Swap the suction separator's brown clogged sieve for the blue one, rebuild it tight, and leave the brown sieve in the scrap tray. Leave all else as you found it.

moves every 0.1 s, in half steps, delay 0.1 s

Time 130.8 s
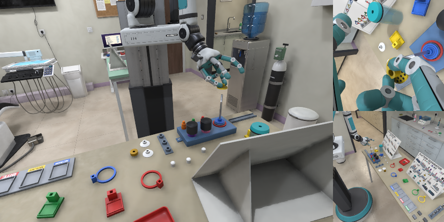C529 R548564408546571446507557582064t500416646i513495648m487483593r491511648l425476647e506419454

R496514501
hold
hold
hold
R498500500
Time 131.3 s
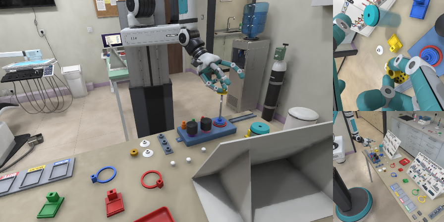C529 R548567406546571446507557582064t500416646i513495648m487483593r491511648l425476647e508422451

R498502500
R498504500
R496506501
R497508503
R498510502
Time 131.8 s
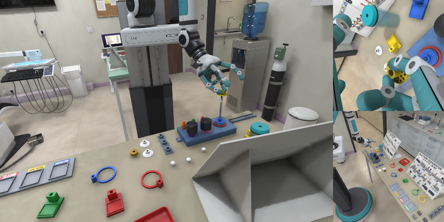C529 R548569406546571446508557582064t500416646i513495648m487483593r491511648l425476647e509423450

R498510502
hold
hold
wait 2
R498538500
R498578500
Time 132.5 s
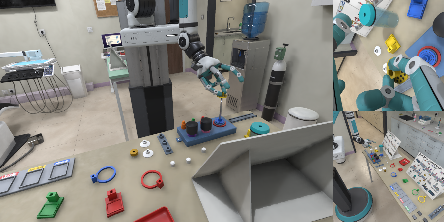C529 R548571406546571446508557582064t500416646i513495648m487483593r491511648l425476647e510425448

R498600500
R498600502
R497574505
R497540505
R497514503
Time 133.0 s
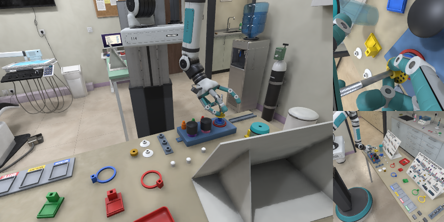C529 R548595405546571446508557582063t500416646i513495648m487483593r492512648l425476647e521448437

hold
hold
Ri504499500r498503500
hold
Ri504499500r498503500
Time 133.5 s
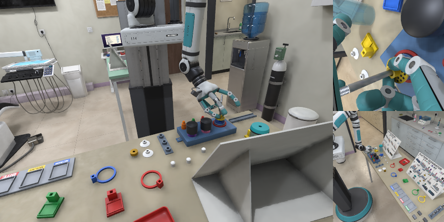C529 R548597406546571446508557582064t500416646i514495648m487483593r491512648l425476647e522450436

Ri504499500r498503500
Ri504499500r498503500
Ri504499500r498503500
Rr498503500
hold
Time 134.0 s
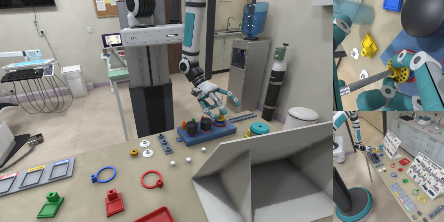C529 R548597406546571446508557582067t500416646i520493647m487483593r488516648l425476647e522450436

Ri500500499r499502499
Rr500501499
Rr500500499
hold
R497496503i501500500
R497482503
R498464500
R498438500
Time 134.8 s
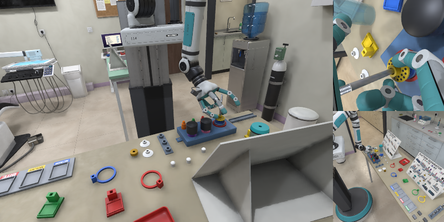C529 R548595406546571446508557582069t500416646i521493646m487483593r487518647l425476647e521449437

R498418502
R498408502507500505500
R498408500513498512500
R500422498520500518500
R500444500523500520500
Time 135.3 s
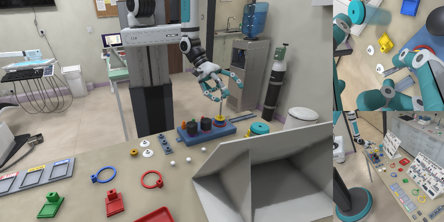C529 R548574406543575450505554584069t500416646i521493646m487483593r487518647l425476647e510426448

R500468500515500513500
hold
R498498500
hold
R494498501t500513500i513496500m507509522r492511500l501500500
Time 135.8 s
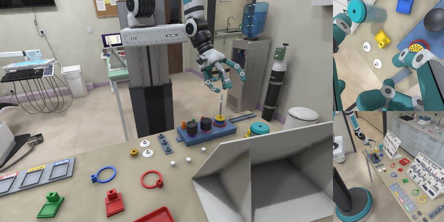C529 R548567406535584459501544590069t500416646i521493646m487483593r487518647l425476647e504417455

R483496496t500516500m532544552l504501500
R466496487500504500500t500517500m533545549l508502500
R437508473507512505500t500512500m527536529l510503500
R411524460512520510500t500511500l511503500
R397536451520526514500t500511500l511504500
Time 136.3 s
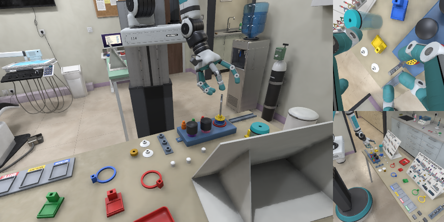C529 R540568403533585459504542591069t500436647i534489647m517523645r479528647l432478647e500417452

R392540448526530517500t500511500l511504500
R390540449526530517500t500511500l511504500
R391540451523530513500t500511500l511503500
R395540454523528511500t500511500l511503500
R400540455522526507500t500511500l511503500
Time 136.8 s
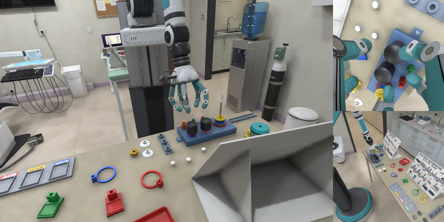C529 R511579389512596473524523594063t500453647i534489647m521529647r479529647l448483647e490423438

R397542453524526507500t500505500l511504500
R393546452528528508500t500504500l511504500
R395552452526526507500t500503499i495502499m497497499r503496499l503501499
R402558454517524504500t500508497i490503496m494492496r506492496l506502497
R425556467509518502500t500501500i501500500m501501500r499501500l503501500
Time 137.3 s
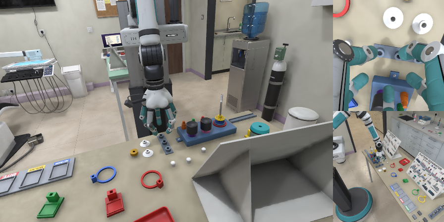C529 R483592377502600496547503588055t500464647i534489646m521528647r480528647l463488647e476437422

R458550485502510502500t500498501
R483534496
R496514499498502500500
hold
hold
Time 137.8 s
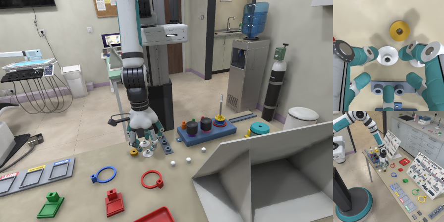C529 R472604372501600500555499584056t500464647i534489646m521529646r479529647l466489647e469448415

hold
R498506500t500504500i497501500m498497500r502497500l504501500
R500516500t500507500i494502500m496494500r504494500l507502500
R500524500t500510500i491503500m494492500r506491500l510503500
R500526500t500511500i489503500m493491500r507491500l511504500
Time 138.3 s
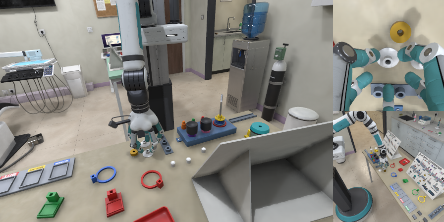C529 R472606372501600500555499584047t500469647i531490646m519526647r481526647l470490647e469450414

R498524502t500511500i489503500m493491500r507490500l511504500
R498520502t500511500i489504500m493490500r507490500l511504500
R498514500t500505500i495502500m497495500r504495500l506502500
R498508502t500504499i495502499m497495499r503496499l505502499
R498502502t500503499i496501498m497497498r503496498l505501498
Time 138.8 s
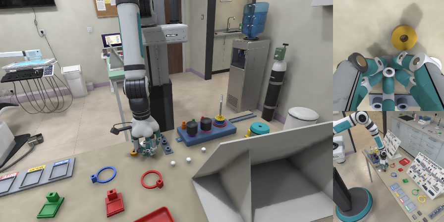C529 R472612372501600500555500584018t500484647i517494647m511514647r490514647l484495647e470455412

Rt500506497i492503496m494493495r506492495l509503495
Rt500510495i488504493m491489492r508489492l514504492
Rt500510494i487504492m492489492r509488491l513504492
Rm493489493r508489492l511504493
hold
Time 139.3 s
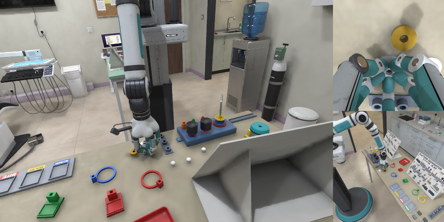C529 R472612372501600500555500584012t500486646i514496645m508512645r492511645l488496645e469456412

hold
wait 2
R498480502
R503458503
R519436510500494500500
R542424521500488500500m495489494
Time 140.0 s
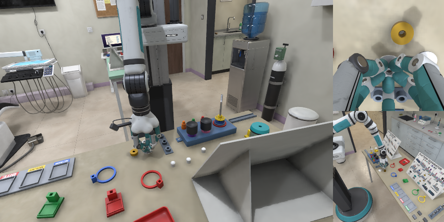C529 R473606372501600500555500584012t500486646i514496645m508512645r492511645l488496645e470452413

R566422530500484500500
R582430539500480500500
R594438545500476500500
R596444546502474500500
R598448546502472500500
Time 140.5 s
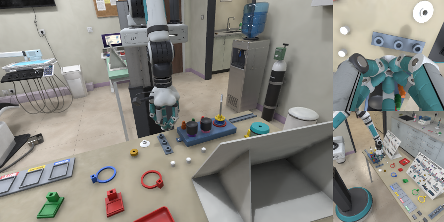C529 R494587382500600499538501593012t500486645i514495645m508511645r492511645l488496645e481435425

R598450546500472500500
R599452548500472500500
R599454548502472498500m494489493l510503494
R599456548502472498500
R601458547502472498500
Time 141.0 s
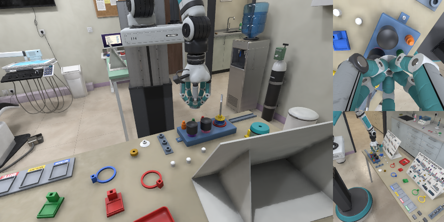C529 R522574394500600500512500599012t500486645i514495645m508511645r492511645l488496645e495425439

R599460548502474500500
R592464545502476500500
R571478533502482498500
R546492523500488498500
R521506512
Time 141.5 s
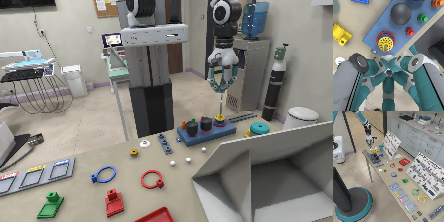C529 R546566405500600500490500600012t500486646i514495645m508511645r492511645l488496645e505421450

R505514503
R496512501
Rt500510494i488505493m495488493r508489492l509502495
hold
hold
R498498502
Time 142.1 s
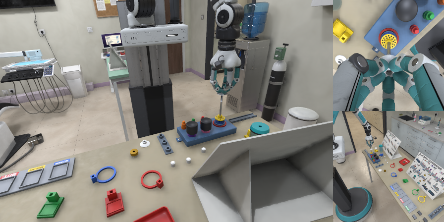C529 R548569405500600500489500599012t500486645i514495645m509511645r492511645l488496645e507423449

R498502502
R498506502
R498508500
R498508500500498500500
R497508503
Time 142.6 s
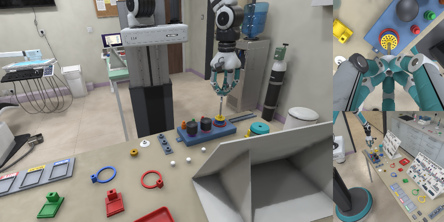C529 R548570405500600500489500599012t500486645i514495645m509511645r492511645l488496645e508424449

R497508503
hold
R498500500
hold
hold
R498532502
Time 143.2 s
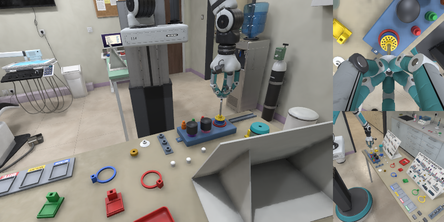C529 R548572405500600500488500599012t500486645i514495645m509511645r492511645l488496645e509425448

R498568502
R498586502500502500500
R497586503i488506493l508501496
R497562503
R497532503
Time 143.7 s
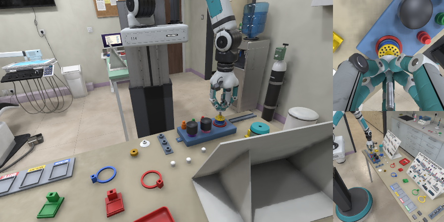C529 R548590405500600500489500599012t500486645i514495645m509511645r492511645l488496645e515437441

R498510502
Rt500508496i492505495m497492496r505493496l504500499
hold
Rt500509495i490505494m496491495r507492494l505501498
R496500501t500507496i492504495m497492496r506493495
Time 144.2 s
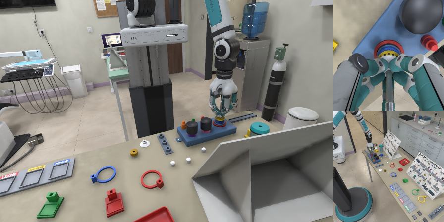C529 R548594405500600500489500599012t500486646i514496645m509511645r492511646l488496646e517440439

Rt500502499i497501499m499497499r502498499l502500499
R497500503500498500500t500499500i501500500m500501500r499500500l499500500
Rr499501500
Rt500499500m501501500l499500500
Ri501500500r499501500l499500500
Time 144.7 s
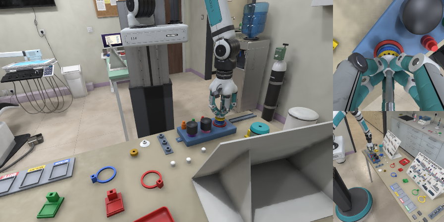C529 R548594405500600500488500599015t500484646i516495645m509513646r491512646l487495646e517440439

Rt500497500i503499500m502502500r498503500l497499500
Rt500496500i505499500m504504500r497504500l495498500
Ri503499500r498503500l494498500
R498496500t500500499i499500500m501501500r500501500l498499500
R498476500t500497500i503499501m502503501r498503501l496499501
R498452500t500493501i507498501m503506501r496506501l493498501
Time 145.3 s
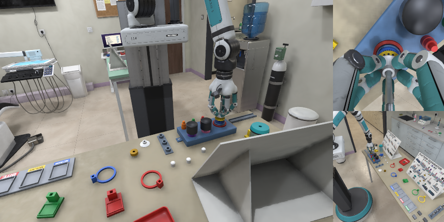C529 R548594405500600500488500599024t500480646i519494645m512516646r488515646l482494645e517440439

R498426502t500489501i511496501m506509501r494509501l490497501
R498408502t500488500i512496500m507510500r493510500l488497500
R497412503t500490500i510496500m506508500r494509500l490497500
R496428501i506498500
R481450496502504500500
